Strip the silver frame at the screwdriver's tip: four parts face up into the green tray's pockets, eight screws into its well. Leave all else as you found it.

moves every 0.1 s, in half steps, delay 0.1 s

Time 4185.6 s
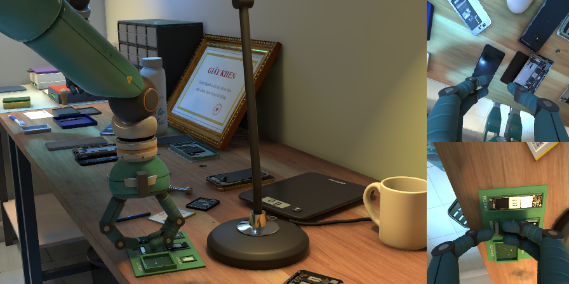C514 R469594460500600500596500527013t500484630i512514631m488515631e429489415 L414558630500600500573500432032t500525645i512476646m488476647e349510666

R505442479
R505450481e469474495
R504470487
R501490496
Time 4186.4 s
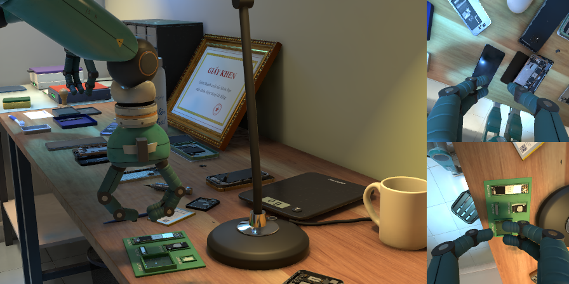C514 R470582457500600500595500531014t500484630i512515631m488515631e423483415 L414558630500600500573500432032t500525645i512476646m488476647e349509666

R499500541500464500500i500502500m500502500
R499502541500462500500
R499500541500462500500
R499500541500462500500
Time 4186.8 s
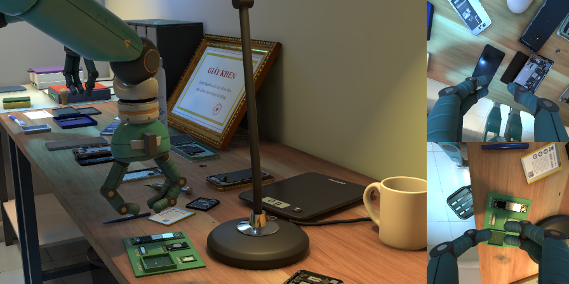C514 R470582465500600500583500556017t500482630i512517631m488517631e427487415 L414558630500600500573500432032t500525645i512476646m488476647e349509666

R499500541500462500500
R497500541500462500500
R499500541500464500500
R498502539500464500500
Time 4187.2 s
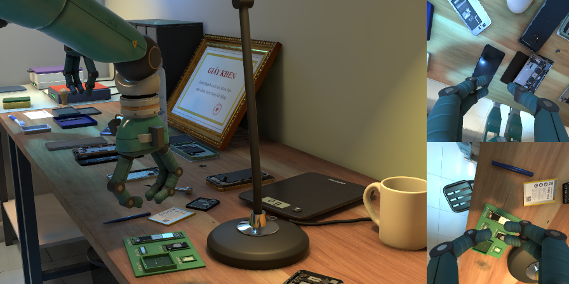C514 R469582473500600500567500574017t500482630i512517631m488517631e431491416 L414558630500600500573500432032t500525645i512476646m488476647e349509666

R498500539500462500500
R497500541498462500500
R497500541500464500500
R499500541500464500500
